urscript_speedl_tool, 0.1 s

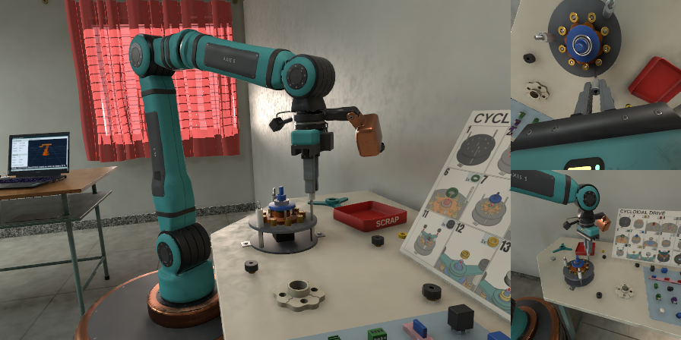R 110 156 674, 0 100 0, 44 0 90, 14. Camera 282, -1 17 99, 100 6 0

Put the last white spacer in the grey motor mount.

speedl(in_tool([0.009, 0.000, 0.011, 0.00, 0.00, 0.00]), a=5)
rq_move(255)
